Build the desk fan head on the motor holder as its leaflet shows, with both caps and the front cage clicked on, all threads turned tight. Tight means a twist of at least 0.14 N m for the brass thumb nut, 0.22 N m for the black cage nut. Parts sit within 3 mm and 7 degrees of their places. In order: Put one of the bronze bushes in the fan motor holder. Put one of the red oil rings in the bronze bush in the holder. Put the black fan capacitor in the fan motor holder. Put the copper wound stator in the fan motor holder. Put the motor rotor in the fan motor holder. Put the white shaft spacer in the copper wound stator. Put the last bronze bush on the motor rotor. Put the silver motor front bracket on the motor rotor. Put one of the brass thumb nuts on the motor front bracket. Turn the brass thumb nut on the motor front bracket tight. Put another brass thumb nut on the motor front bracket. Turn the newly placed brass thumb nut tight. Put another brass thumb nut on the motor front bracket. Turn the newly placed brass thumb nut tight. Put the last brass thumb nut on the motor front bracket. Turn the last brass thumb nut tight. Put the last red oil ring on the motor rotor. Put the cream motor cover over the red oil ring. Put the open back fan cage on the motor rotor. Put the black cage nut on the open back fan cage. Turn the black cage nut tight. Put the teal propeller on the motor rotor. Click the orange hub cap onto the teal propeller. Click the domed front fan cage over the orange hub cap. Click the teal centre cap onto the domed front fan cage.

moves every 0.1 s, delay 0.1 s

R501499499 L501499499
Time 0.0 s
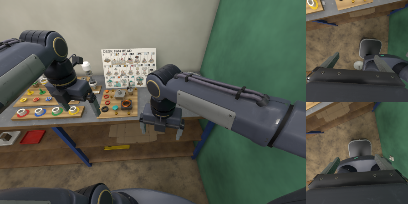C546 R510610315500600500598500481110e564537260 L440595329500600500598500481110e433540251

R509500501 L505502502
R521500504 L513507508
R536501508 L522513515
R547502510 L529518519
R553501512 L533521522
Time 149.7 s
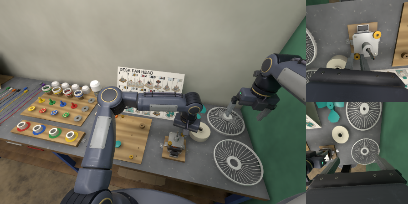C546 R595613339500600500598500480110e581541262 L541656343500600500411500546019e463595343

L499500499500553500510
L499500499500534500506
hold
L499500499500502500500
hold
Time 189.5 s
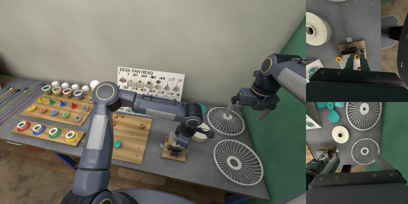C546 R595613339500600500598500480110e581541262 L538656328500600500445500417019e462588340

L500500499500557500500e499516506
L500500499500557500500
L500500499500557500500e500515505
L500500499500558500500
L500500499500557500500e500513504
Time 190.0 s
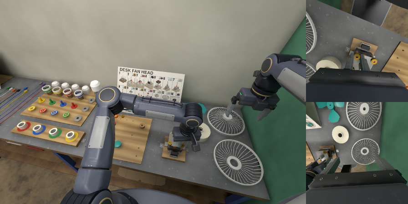C546 R595613339500600500598500480110e581541262 L538656328500600500400500507019e462595343

L500500499500556500500
L500500499500557500500e501512503
L500500499500552500510
L500500499500533500506
L500500499500513500500
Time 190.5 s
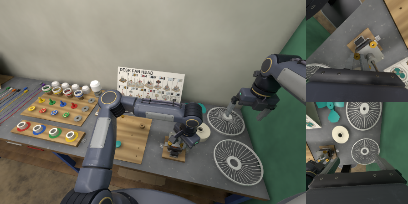C546 R595614339500600500598500480110e581541262 L538656328500600500450500587019e462601344

hold
L499499499500496500500
L499499499500477500500e499499500
L499499500500456500500
L499500500500444500500e499492498
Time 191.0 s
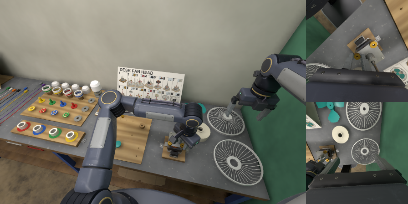C546 R595613339500600500598500480110e581541262 L538656328500600500435500576025e462601344

L499500499500444500500
L499499499500444500500e499490497
L499499499500443500500
L500499499500444500500e500489497
L499499499501444500500
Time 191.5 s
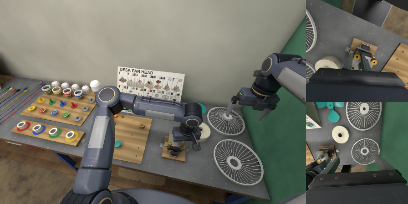C546 R595613339500600500598500480110e581541262 L538656328500600500402500483025e461595343

L499499499500443500500e500488496
L499499499500442500500
L500499500500444500500e501489495
L499499499500444500500
L499500499500444500500e500488495
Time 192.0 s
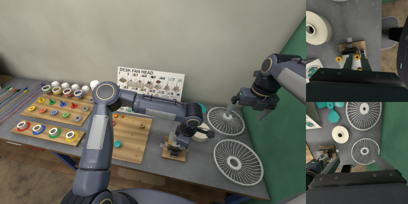C546 R595613339500600500598500480110e581541262 L538656328500600500466500406025e462587340

L499499499500444500500
L499499499500443500500e502487494
L499499500500443500500
L499499499500443500500e502486492
L500499499500444500500
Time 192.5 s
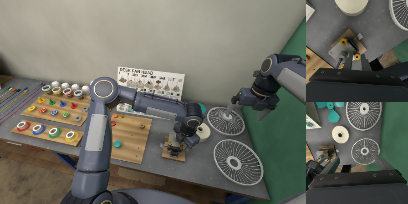C546 R595613339500600500598500480110e581541262 L538656328500600500564500423025e462580337

L500500499500443500500e503486492
L499499499500443500500
L499499499500443500500e503486491
L500499499501443500500
L499499500501442500500e504486489
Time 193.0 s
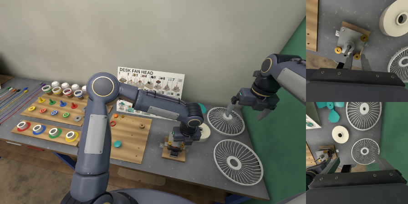C546 R595614339500600500598500480110e581541263 L538656328500600500599501517025e464572332

L499499499500444499500
L499499499500443499500e504487489
L499499499500448500500
L499499499500467500500
hold
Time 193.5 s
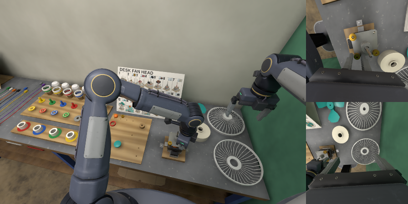C546 R595613339500600500598500480110e581541263 L538656328500600500541500591025e467564325

L499500500500498500500
L499500500500500500475
hold
L499499499
hold
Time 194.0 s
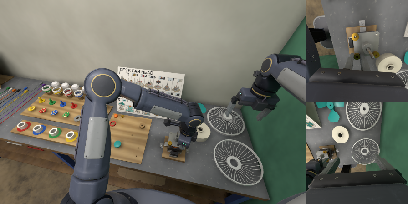C546 R595613339500600500598500480110e581541263 L538656328500600500537500593019e467564325

hold
hold
L499499499501523500500e497507507
L499499499501547500500
L499499499500556500500
L500499499500556500500e494516512
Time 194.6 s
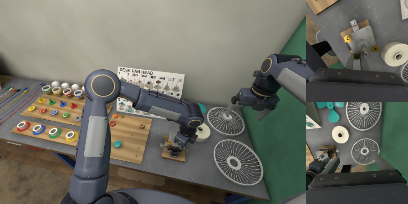C546 R595614339500600500598500480110e581541262 L538656328500600500573500568019e466566327

L500499499500556500500
L500499499500557500500e494517513
L500499499500557500500
L500499500499557500500
L500499499499557500500e496517511
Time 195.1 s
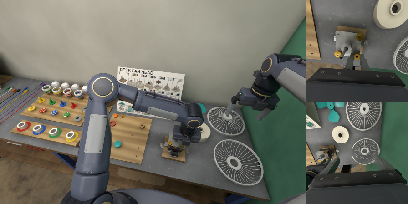C546 R595613339500600500598500480110e581541262 L538656328500600500596500473019e464574333

L500499499500557500500
L500499499500557500500e497517509
L500499499500558500500
L500499499500558500500e498516508
L500499499500556499500
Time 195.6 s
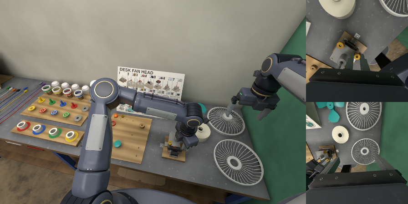C546 R595613339500600500598500480110e581541262 L538656328500600500524500403019e462582337

L500499499500556499500e499516507
L500499499500557500500
L500499499500556500500e500516506
L500499499500558500500
L500499499500557500500e499516506
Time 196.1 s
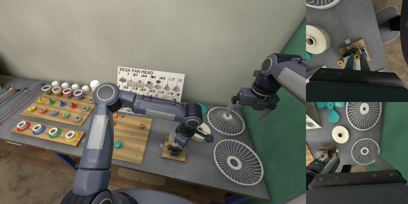C546 R595613339500600500598500480110e581541262 L538656328500600500429500430019e461589341

L500499499500557500500
L500499499500556500500e500512504
L500499499500556500500
L500499499500556500500e500514504
L500499499500557500500
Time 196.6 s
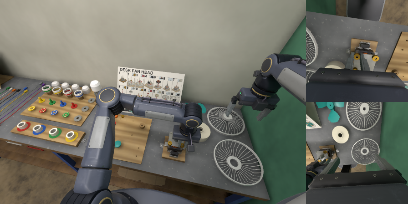C546 R595613339500600500598500480110e581541262 L538656328500600500404500526019e461596343

L500499499500557500500e502512503
L500499499500552500510
L500499499500534500506
hold
L499499499500502500500
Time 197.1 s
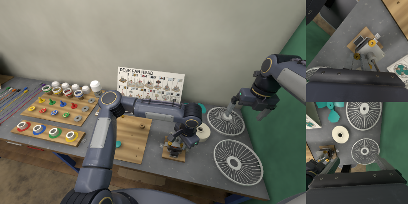C546 R595614339500600500598500480110e581541262 L538656328500600500454500589028e462601344

L499499499500496500500e501502500
L499500499500477500500
L499500499500456500500e499495499
L499499499500445500500
L499499499500442500500e500489497
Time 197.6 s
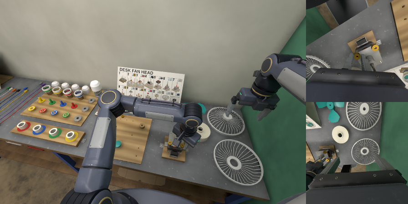C546 R595613339500600500598500480110e581541262 L538656328500600500421500562025e462600344

L499499500500443500500
L499500499500444500500e500490497
L499499499500443500500
L499499499500443500500e500490497
L499499500500443500500
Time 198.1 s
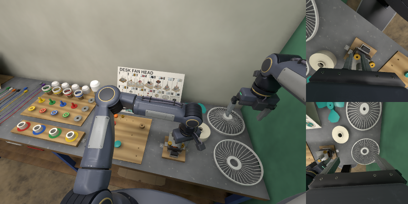C546 R595613339500600500598500480110e581541262 L538656328500600500407500463025e461594342

L499500499500443500500e500489496
L500499499500443500500
L500499499500444500500e501487495
L499499499500443500500
L499500499500444500500e500487494
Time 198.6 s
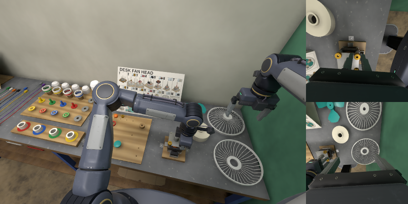C546 R595613339500600500598500480110e581541262 L538656328500600500485500401025e462587340

L499499499500443500500
L499499499500443500500e501487493
L499499500500444500500
L500500499500442499500e502486493
L500499499500442500500
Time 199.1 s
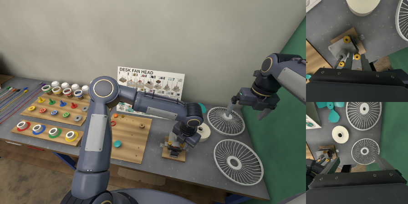C546 R595613339500600500598500480110e581541262 L538656328500600500578500437025e463579336

L499499499500443500500e503486491
L499499500500444500500
L499499499500443500500e503486490
L499499499500442500500
L499499499501443500500e505487490
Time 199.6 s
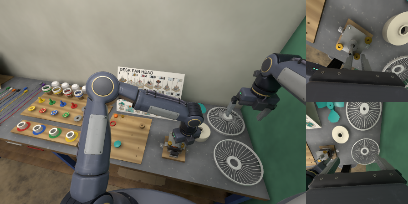C546 R595613339500600500598500480110e581541262 L538656328500600500593500537025e465571331

L499499499501444500500
L499499499500446500500
L500499499500466499500
hold
hold
